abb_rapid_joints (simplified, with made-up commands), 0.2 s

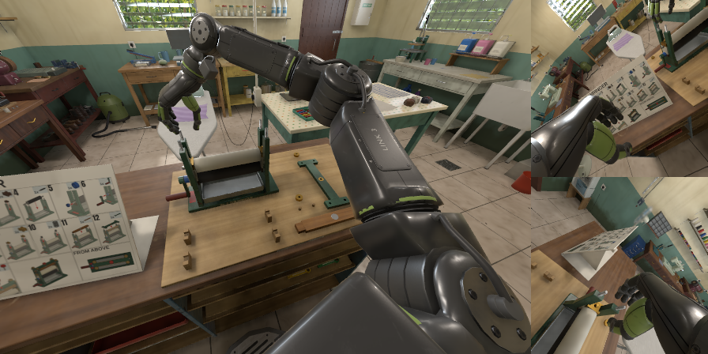R joints 112 28 -94 61 122 -71 -44, 596 -105 301, 15 -4 -99, 26 97 0, 36, tips 15 21 124, 21 72 125, 4 73 125, -13 72 122, -27 74 109. L joints 82 74 -27 118 97 -107 29, 353 332 341, 0 0 -100, -97 26 0, 44, tips 15 -18 124, 21 -76 126, 4 -77 125, -13 -77 122, -28 -79 109. Torso joints 432. Base. Head -33 42. Camera 94 -42 528, 62 -41 -67, -54 -84 0
T_ROB_R: MoveAbsJ [112.0,27.8,-93.9,61.4,122.4,-71.4,-43.9], v10, fine, tool0;
T_ROB_R: g_MoveTo 36.2;
T_ROB_R: Set_thumb [14.7,21.1,124.1];
T_ROB_R: Set_index [21.2,71.9,125.3];
T_ROB_R: Set_middle [4.3,72.6,124.8];
T_ROB_R: Set_ring [-12.7,72.4,121.7];
T_ROB_R: Set_little [-27.4,74.1,109.2];
T_ROB_L: MoveAbsJ [81.8,73.8,-26.8,118.5,96.8,-107.1,28.6], v10, fine, tool0;
T_ROB_L: g_MoveTo 43.8;
T_ROB_L: Set_thumb [14.9,-17.8,124.3];
T_ROB_L: Set_index [20.9,-76.3,125.6];
T_ROB_L: Set_middle [3.9,-76.8,124.9];
T_ROB_L: Set_ring [-12.7,-76.6,121.6];
T_ROB_L: Set_little [-27.9,-78.5,109.4];
Set_torso [432.0];
Set_base [0.0,0.0,0.0];
Set_head [-32.9,42.0];

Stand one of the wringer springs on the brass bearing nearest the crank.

T_ROB_R: MoveAbsJ [112.8,35.7,-92.7,67.9,123.5,-74.9,-45.9], v300, fine, tool0;
T_ROB_R: g_MoveTo 31.5;
T_ROB_R: Set_thumb [15.2,23.5,123.6];
T_ROB_R: Set_index [21.2,70.8,124.8];
T_ROB_R: Set_middle [4.3,73.0,124.8];
T_ROB_R: Set_ring [-12.7,71.7,121.7];
T_ROB_R: Set_little [-27.4,73.4,109.2];
T_ROB_L: MoveAbsJ [81.9,73.7,-26.8,118.4,96.8,-107.2,28.6], v20, fine, tool0;
T_ROB_L: Set_thumb [15.0,-17.6,124.3];
T_ROB_L: Set_ring [-12.6,-76.7,121.6];
T_ROB_L: Set_little [-27.9,-78.7,109.4];
Set_base [0.0,-0.1,0.0];
